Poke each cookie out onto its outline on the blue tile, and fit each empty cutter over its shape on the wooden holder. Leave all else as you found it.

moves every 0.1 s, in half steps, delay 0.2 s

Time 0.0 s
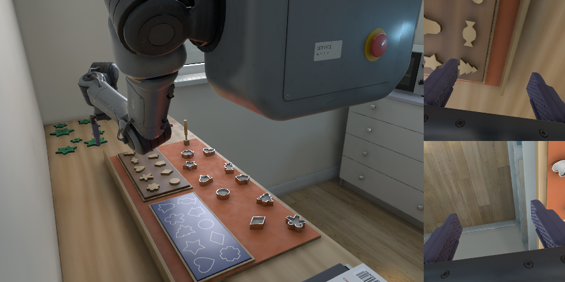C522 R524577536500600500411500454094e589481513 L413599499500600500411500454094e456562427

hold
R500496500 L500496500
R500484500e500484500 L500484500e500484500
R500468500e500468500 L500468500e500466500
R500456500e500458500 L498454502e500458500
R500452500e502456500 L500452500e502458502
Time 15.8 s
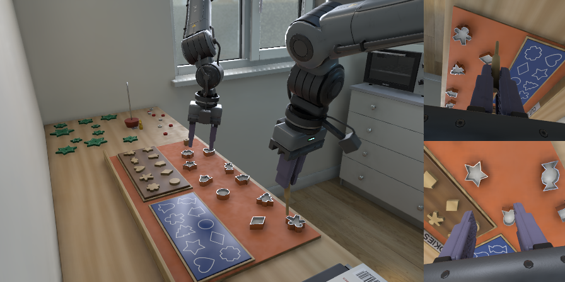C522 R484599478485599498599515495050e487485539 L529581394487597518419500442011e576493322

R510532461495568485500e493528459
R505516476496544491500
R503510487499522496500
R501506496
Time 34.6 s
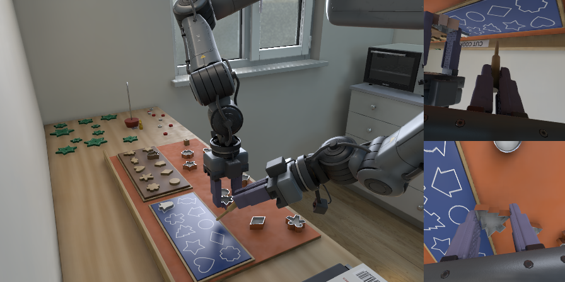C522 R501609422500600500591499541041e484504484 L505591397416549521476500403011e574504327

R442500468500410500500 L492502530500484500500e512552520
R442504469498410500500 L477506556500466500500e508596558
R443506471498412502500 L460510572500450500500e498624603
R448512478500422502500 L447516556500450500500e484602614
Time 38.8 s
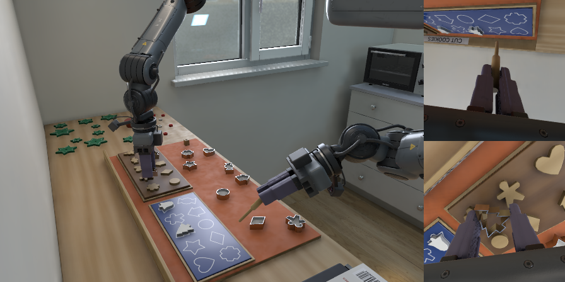C522 R445609465500600500501500600041e478488507 L519590395413550495506500400011e596529332

R447500604500512500500 L535502464500508500500e554472466
R447500604500512502500 L535504464500508500500e557472469
R447500604502512502500e510518527 L530504467500508500500e548474475
R446500600500512500500 L523502475500506500500e531476481
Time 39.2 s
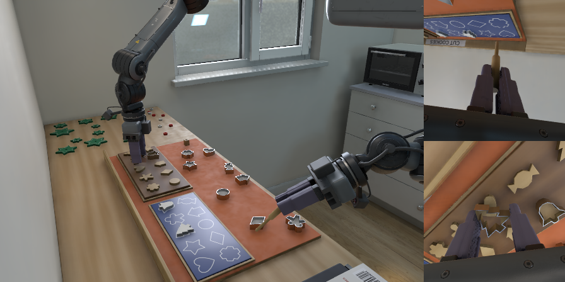C522 R433609488500600500510500599041e480489518 L527591387413550500499500400011e608524324

R453504588500510500500 L513500485
R462508570500508502500 L507500492500502500500
R476510542500506502500
R490508521
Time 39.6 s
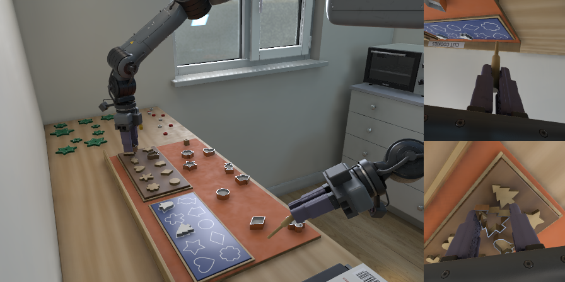C522 R423609507500600500518500598041e482493520 L531591383413550503496500400011e616519320

R495510507
R498512502
R500508498
R500502500
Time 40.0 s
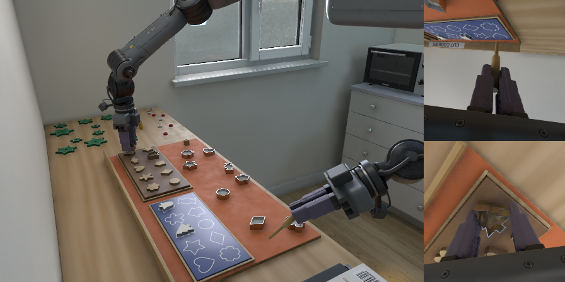C522 R420611514499600500520500598041e482497518 L531591382413550504495500400011e616518320

hold
hold
hold
R500504500500502498500
R500508500
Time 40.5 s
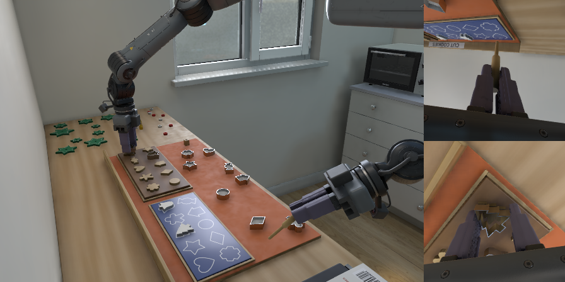C522 R420613514499600500520500598041e482498517 L531591382413550504495500400011e616518320

R502510498
R500510500
R500510500
R500510500
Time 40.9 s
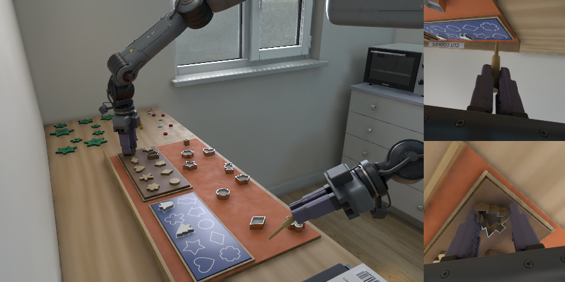C522 R420614513500600500521500598041e482500515 L531591382413550504496499400011e616518320

hold
R500502500
hold
hold
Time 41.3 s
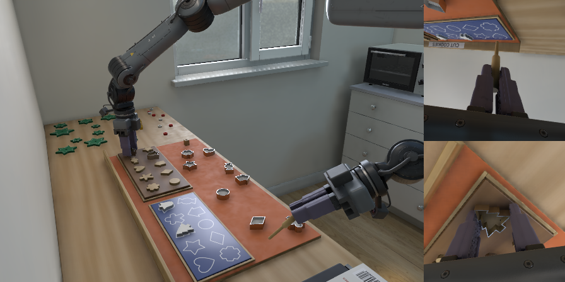C522 R420616513500600500521500598041e483502514 L531591382413550504495499400011e616518320

R500500500500500500512
hold
hold
hold
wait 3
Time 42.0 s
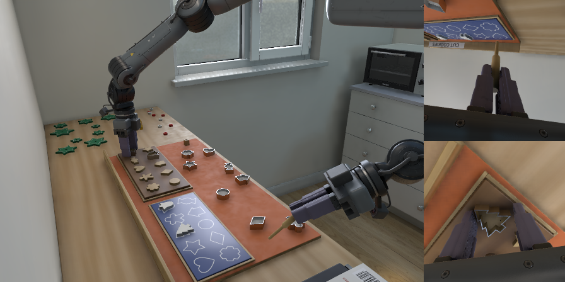C522 R420616513500600500521500598051e483502514 L531591382413550504495499400011e616518320

hold
R500484500
R502468500
R513466501
R533476499502502500500
R565488498500506500500
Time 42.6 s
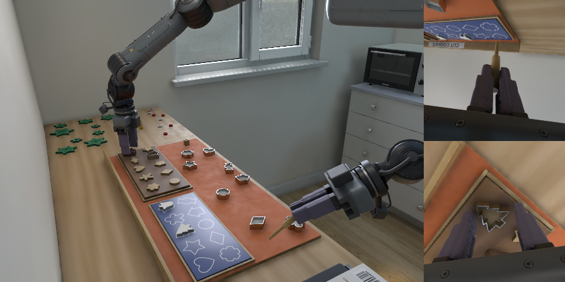C522 R420612513500600500521500598053e482498517 L531591382413550504495500400011e616518320

R595496496500508500500
R610500499500508500500
R613500492498506498500
R613500494500506498500
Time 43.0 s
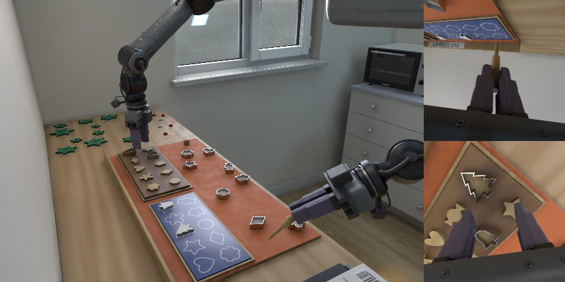C522 R434609513500600501525499597053e486490534 L531591382413550504495500400011e616518320

R611502494500508498500e532482552
R597510495498508498500e527492539
R575516496e520502524
R549518500500502498500
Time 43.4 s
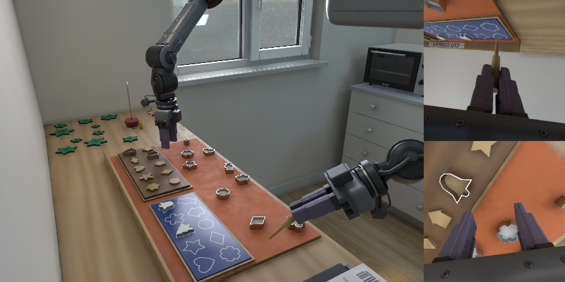C522 R455609512499600501529500596053e494485549 L531591382414550504495500400011e616518320

R522516499500502500500
R508510500
hold
hold
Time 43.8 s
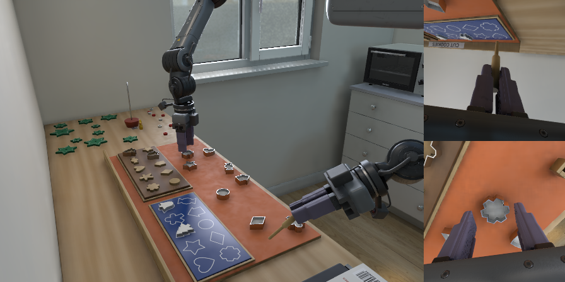C522 R470613512500600500533500594053e497486553 L531591382413550504496499400011e616518320

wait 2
R500506500
R500514500
R502522500
R502524500
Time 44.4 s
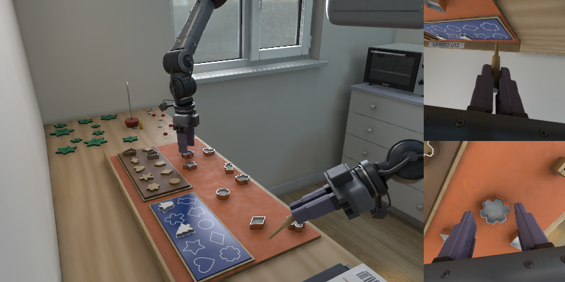C522 R470613512500600500533500594053e496487552 L531591382413550504495500400011e616518320

R500520498
R500512500
R500506500
hold
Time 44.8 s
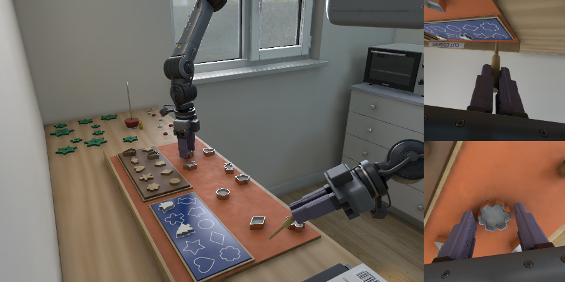C522 R470618512500600500533500594053e495489550 L531591382413550504496499400011e616518320

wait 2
R500500500500500500460
R500500500500500500460
R500500500500500500460
R500500500500500500460
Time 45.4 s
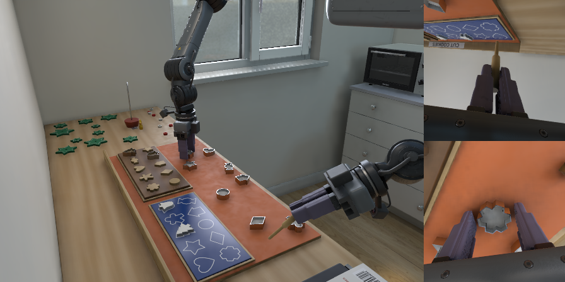C522 R471619512500600500533500594053e495490550 L531591382413550504495499400011e616518320

R500500500500500500490
R500500500500500500490
R500500500500500500490
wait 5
R500482500
R499464496
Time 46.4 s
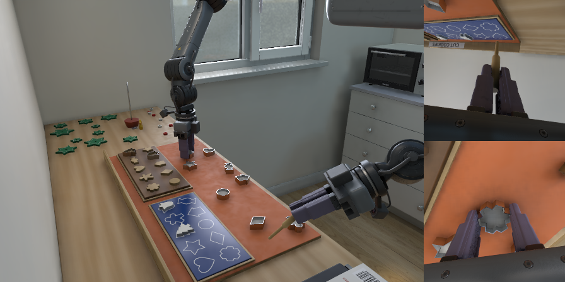C522 R471619512500600500533500594041e495490550 L531591382413550504495499400011e616518320

R501458485 L498502502
R509462465500498500500 L497502503
R517474429500494500500 L493502506
R525486396502492498500 L489502506
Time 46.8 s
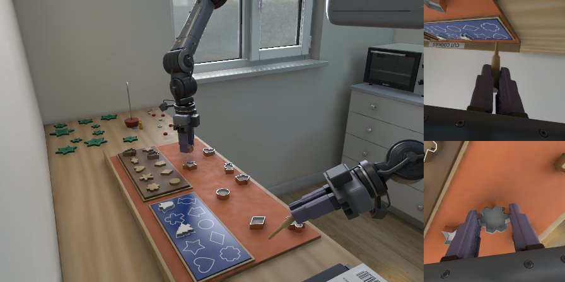C522 R471613510500600500533500594041e496487552 L531591383413550504495500400011e616519320

R531494379502492498500e453516426 L487504507
R531498377500492500500e452516412 L485504507
R531500379500492500500 L485504507
R531502377500492500500 L485502505
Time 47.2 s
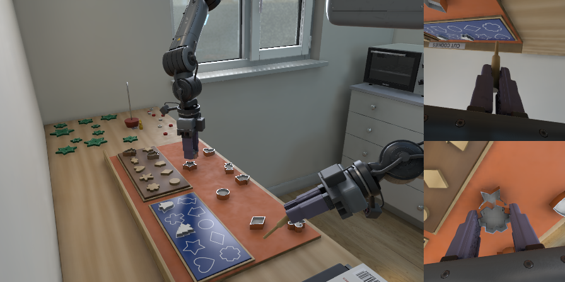C522 R477609486500600500527500596041e490489542 L529592384413550504495499400011e614520321

R531502377500492500500 L487504507
R531500379500492500500 L487504507
R531498379500492500500e486520386 L485504505
R531500377500492500500e494516385 L484504503
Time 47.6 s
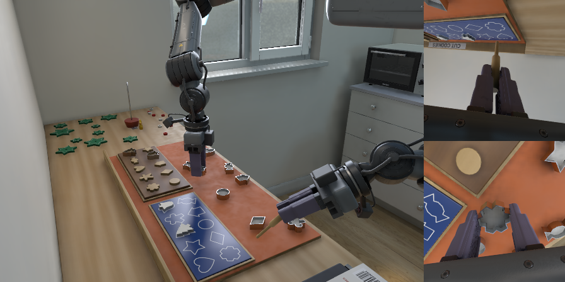C522 R482609462500600500522500598041e482494521 L526593385413550504496500400011e612521322

R529500377498492500500e504518385 L484502503
R531500379498492500500 L484502503
R531500377500490500500 L484504503
R529500377500492500500 L486504503
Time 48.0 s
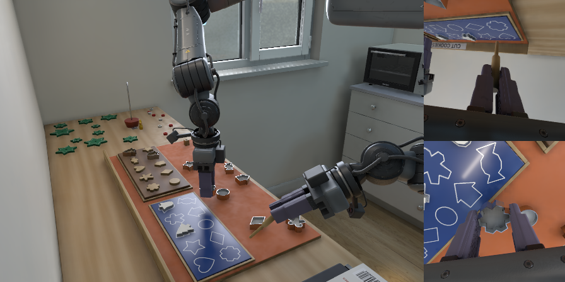C522 R490609431500600500515500599041e480498495 L522594387413550504496500400011e609522323

R531498379500492500500 L486504501
R530500383500492500500 L486504501
R525510396498492500500 L488502501
R519518418 L490502500
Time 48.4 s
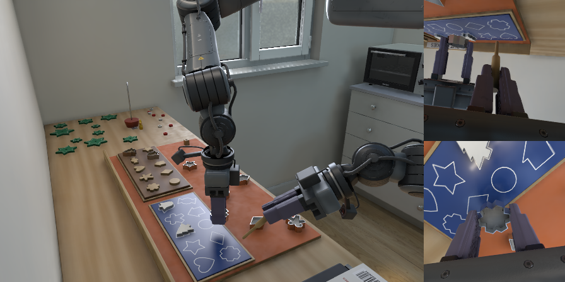C522 R496609407500600500509500600041e487502470 L519594387413550504496500400011e607523324

R512520450500496502500 L492502502
R505516476
R502510491
hold
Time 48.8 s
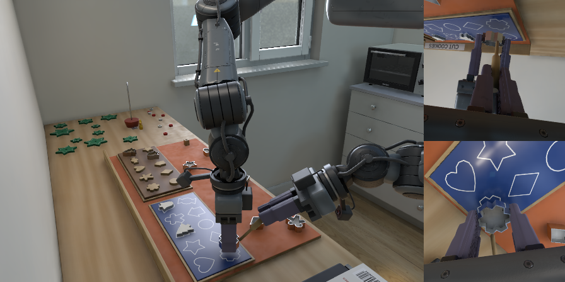C522 R501613388500600500504500600041e499505452 L517595387414550503496499400011e606523325

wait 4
R498500500
hold
hold
hold
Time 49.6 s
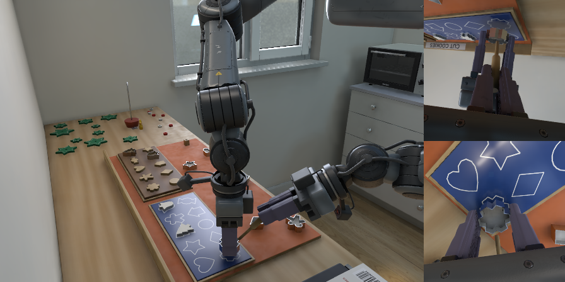C522 R501613388500600500504500600041e500506451 L516595387413550504495499400011e606523325

R500506500 L494506501
R502510502 L488512501
R502510502 L486516501e483506508
R500508500 L486520501e483506508
R500506500 L485518499e488508509
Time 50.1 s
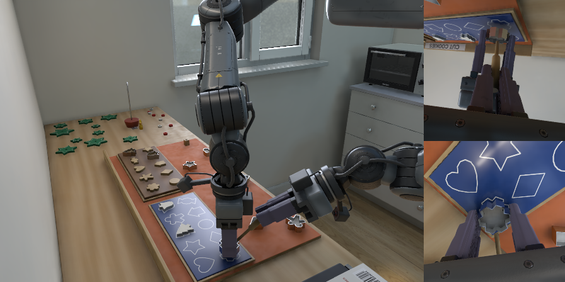C522 R501615388500600500504500600041e501507450 L515596387413550504495500400011e605524325

L488514501e491506508
L490512500e491506508
L490512500
hold
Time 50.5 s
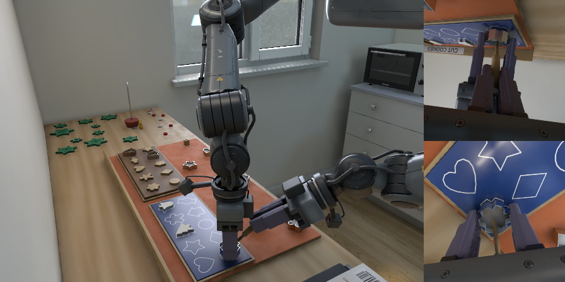C522 R501616388500600500504500600041e501507450 L512600388413550504496499400011e602525327

hold
hold
L500500500
L502498500
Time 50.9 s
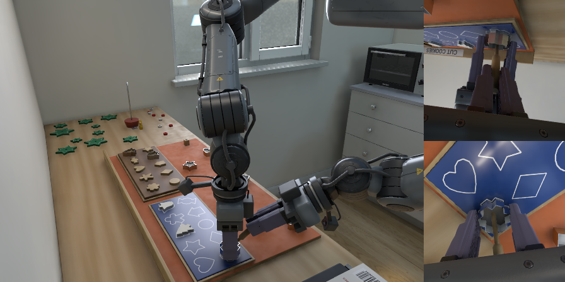C522 R501616388500600500504500600041e501507450 L511602388413550504495500400011e601526328

L510488500
L520478500
R500490500 L531466500
R498480502e487482505 L538462498500502500500
R490470510 L535468499500510502500
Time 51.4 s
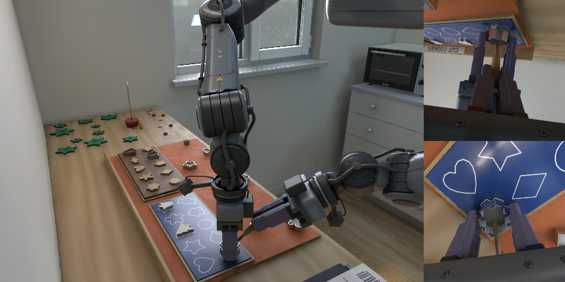C522 R501616388500600500504500600041e501507450 L513599388414550504495500400011e603525327

R479466527 L525476501500522502500
R455476557 L505482497500528500500e507448466
R434492582500500498500 L486486491500530500500
R424500594 L472492492500532500500
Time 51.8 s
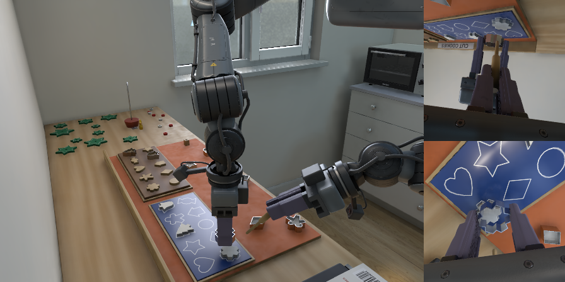C522 R497609393500600500504500600041e496503454 L521592387414550513484499401011e609519321

R425502598 L467498491500532500500
R425500598 L465500491502530500500
R423500596 L464502495502530500500
R425500596e478478576 L464504495500530500500
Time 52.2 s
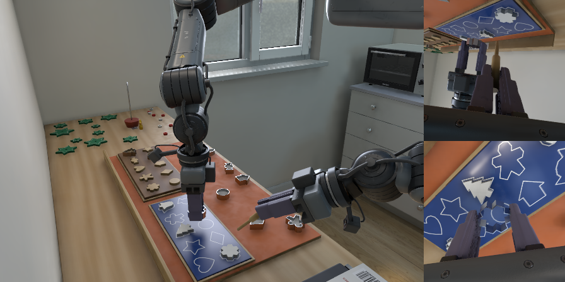C522 R481609414500600500504500600041e485500473 L515590385420549533462499408011e607509315

R425500598e483480571 L466504495500530500500
R423500598e488484568 L472502494500526500500
R426502594e493484563 L479502496500520500500
R438504581 L487502499498512500500
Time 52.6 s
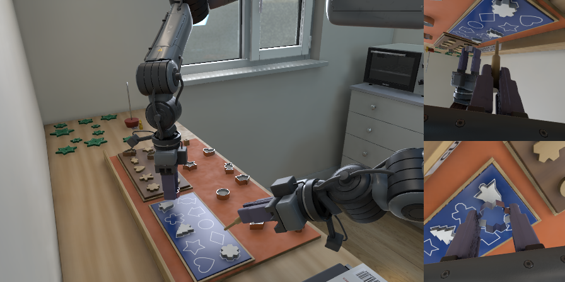C522 R466609433500600500504500600041e480496491 L508591384428549549444500417011e600504315

R450508564 L494500499498506500500
R470510541 L498500498
R486510519
R495512505 L500500500
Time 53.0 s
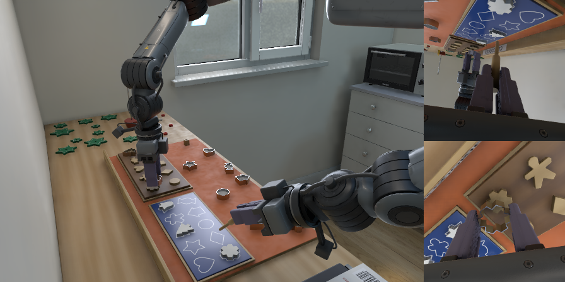C522 R451610452500600500505500600041e479494502 L504591384433549556435499424011e596503316

R498512500
hold
hold
R500500500
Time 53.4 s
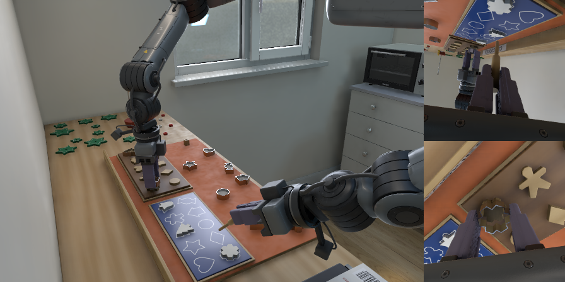C522 R450613454500600500504500600041e479495502 L504591384433549556435499424011e596503316

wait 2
R500504498
R502508498
R502510498
R500510500
R500510500
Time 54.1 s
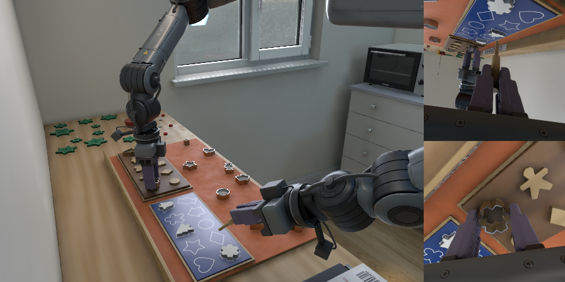C522 R450614453500600500504500600041e480496501 L504591384433549556435499424011e596503316

R500510502
R500506500
R500502500
hold
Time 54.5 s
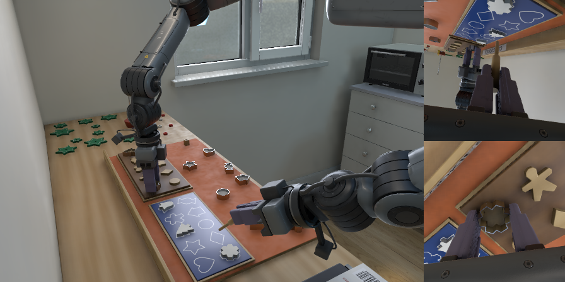C522 R450616453500600500504500600041e480497501 L504591384433549556435499424011e596503316

hold
R500500500500500500515
hold
hold
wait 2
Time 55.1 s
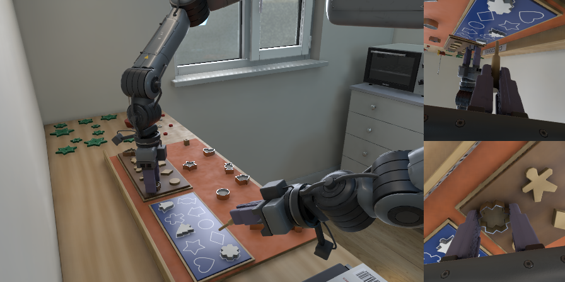C522 R450616453500600500504500600042e480497501 L504591384433549556435499424011e596503316

hold
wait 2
R500484500
R502468500
R513466493500496500500
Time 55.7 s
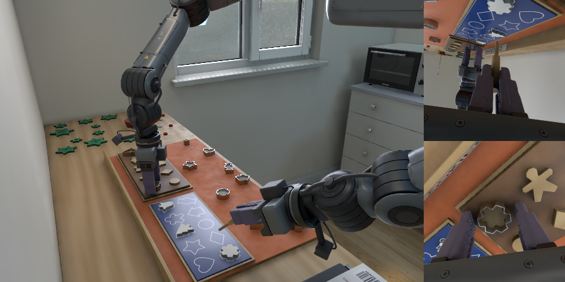C522 R450616453500600500504500600056e480497500 L504591384433549556435499424011e596503316

R534474485500490500500
R567486469500480500500
R597496455500470500500e497494486
R613502447500466500500e498498472
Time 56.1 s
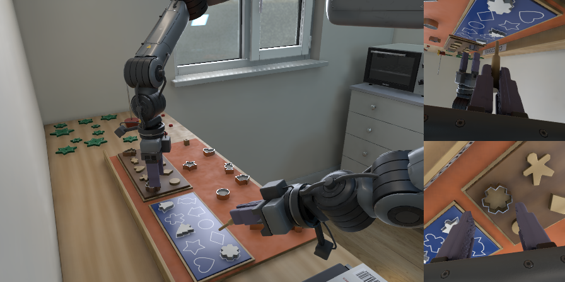C522 R455609451500600500499500600056e479493504 L504591384433549556435499424011e596503316

R615500447500464500500
R617500446500464498500
R617500446500466498500
R615500447500466500500
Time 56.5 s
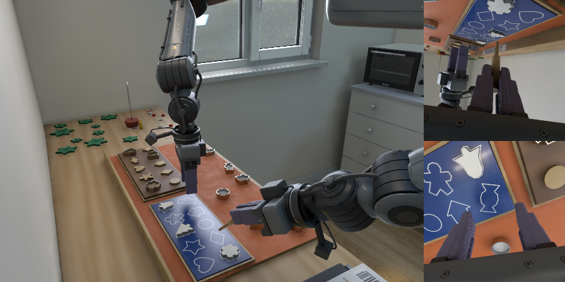C522 R480609439500600500472500596056e479493499 L504591384433549556435499424011e596503315

R613500447500466500500
R615500447500464500500e519512418
R615500447500464500500
R613500447500466500500
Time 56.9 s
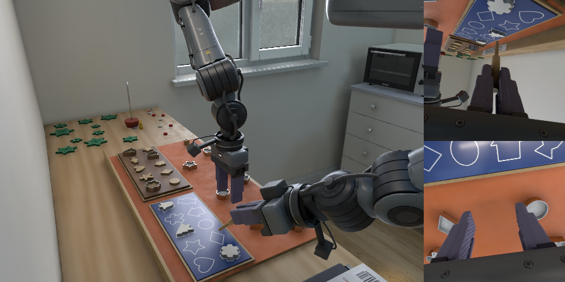C522 R506609427500600500448500585056e481497485 L504591384433549556435499424011e596503315

R612502449500468500500
R597508457500472498500
R576516465502476498500
R546518478500484500500
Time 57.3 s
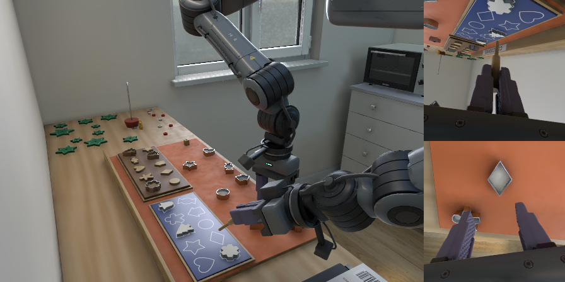C522 R531609415500600500427500569056e488501466 L504591384433549556435499424011e596503316

R524514489
R508508498500498500500
R502504500
hold
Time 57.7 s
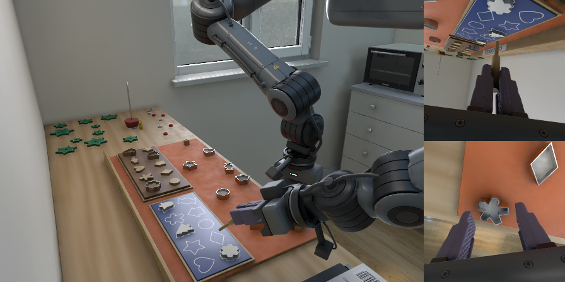C522 R540612411500600500421500562056e495505457 L504591384433549556435499424011e596503315

hold
R498506498
R500514498
R500520500
R500524500
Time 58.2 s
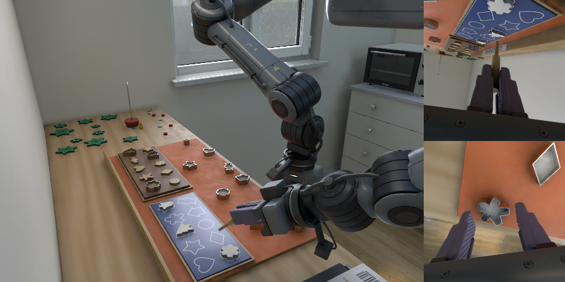C522 R540614411500600500421500561056e496506456 L504591384433549556435499424011e596503315

R500520500
R502512500
R500506500
hold
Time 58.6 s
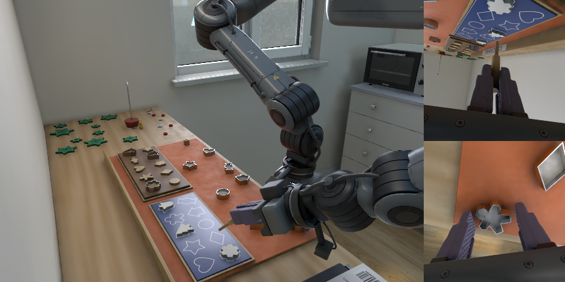C522 R540618411500600500421500561056e497508456 L504591384433549556435499424011e596503315

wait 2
R498500500500500500460
R498500500500500500460
R500500500500500500460
R500500500500500500460
